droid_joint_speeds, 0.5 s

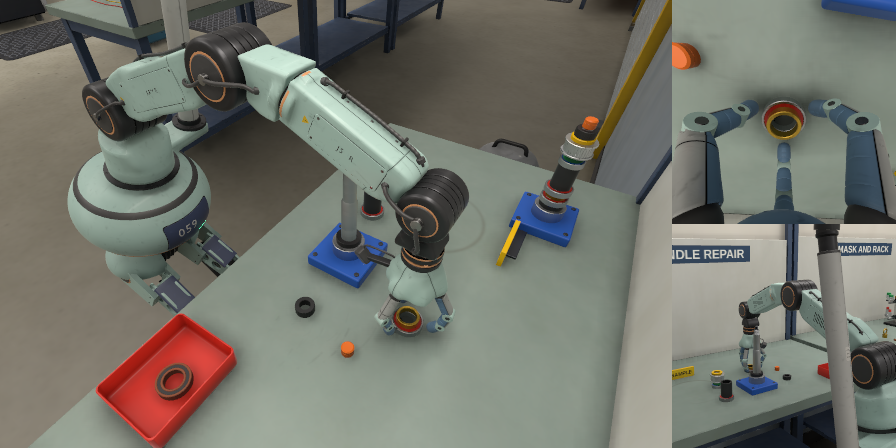R joints 6 49 53 1 66 -69, 635 -67 23, 0 0 -100, 46 89 0, 65, tips 0 -41 147, 35 20 147, -36 21 147. Torso joints 162. Base. Camera 708 -458 597, -35 64 -68, 88 48 0

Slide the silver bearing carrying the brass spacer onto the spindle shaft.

[0.00, 0.02, 0.00, 0.00, -0.03, 0.00, 0.58, 0.000, 0.013, 0.000, -0.010, -0.006, 0.000, 0.012, -0.006, 0.000, 0.000, 0.000, 0.000, 0.000]
